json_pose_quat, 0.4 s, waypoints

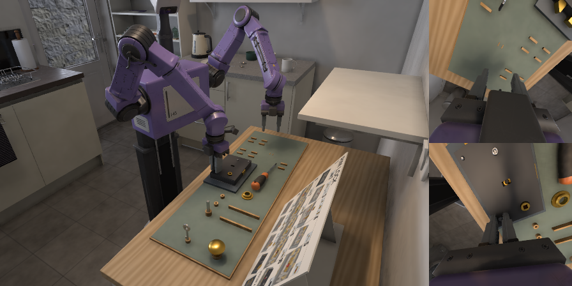R 387 -84 65, 0 0 -100, 100 -4 0, 13. L 418 243 116, 0 0 -100, -83 -56 0, 52. Base. Camera 984 -720 679, -59 63 -50, 74 67 -3
{"right": {"position": [0.387, -0.084, 0.065], "rotation": [0.003, 0.721, 0.693, 0.000], "gripper": 0.013}, "left": {"position": [0.418, 0.243, 0.116], "rotation": [0.000, -0.882, 0.471, 0.003], "gripper": 0.052}, "base": [0.000, 0.000, 0.000]}

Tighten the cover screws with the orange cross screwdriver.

{"right": {"position": [0.388, -0.085, 0.081], "rotation": [0.002, 0.719, 0.695, 0.000]}, "left": {"position": [0.424, 0.229, 0.114], "rotation": [0.011, -0.876, 0.482, 0.024]}}
